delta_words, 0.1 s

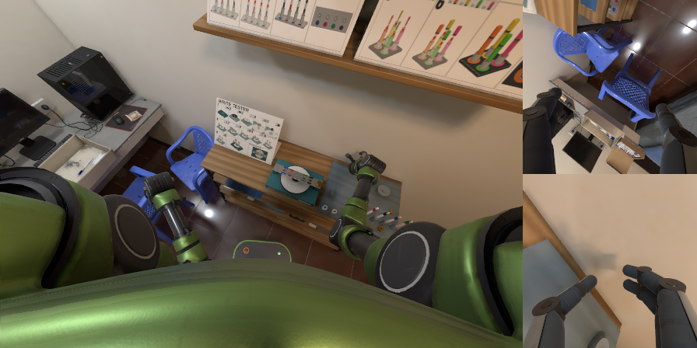R 531 822 500, 44 53 72, 52 -81 28, 36, tips 0 -27 145, 12 26 147, -12 26 147. L -436 765 269, -35 82 45, -13 44 -89, 126, tips 0 75 145, 12 -74 147, -12 -74 147. Base. Camera 981, 0 90 44, 100 0 0

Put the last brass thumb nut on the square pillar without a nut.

R up 1 near 5 tipnear 1 ccw 2 open 1t500500500i500500500m500500500 L away 1i500500500m500500500 B500500500
